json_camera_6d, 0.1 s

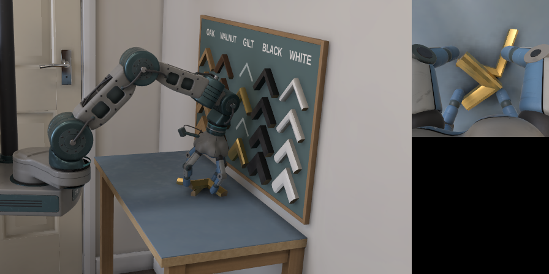R -14 133 1767, -26 92 30, 72 -2 70, 97, tips 0 -58 157, 58 0 158, 0 58 158, -58 0 158. Base. Camera 641, 5 -96 -27
{"arm": {"position": [-0.014, 0.133, 1.767], "rotation": [-0.647, -0.397, 0.651, 0.716, -0.023, 0.698], "gripper": 0.097, "thumb": [0.000, -0.058, 0.157], "index": [0.058, 0.000, 0.158], "middle": [0.000, 0.058, 0.158], "ring": [-0.058, 0.000, 0.158]}, "base": [0.000, 0.000, 0.000]}

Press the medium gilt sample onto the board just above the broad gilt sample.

{"arm": {"position": [-0.013, 0.133, 1.767], "rotation": [-0.641, -0.398, 0.656, 0.722, -0.021, 0.692], "gripper": 0.071, "thumb": [0.000, -0.046, 0.157], "index": [0.046, 0.000, 0.158], "middle": [0.000, 0.046, 0.158], "ring": [-0.046, 0.000, 0.158]}, "base": [0.000, 0.000, 0.000]}
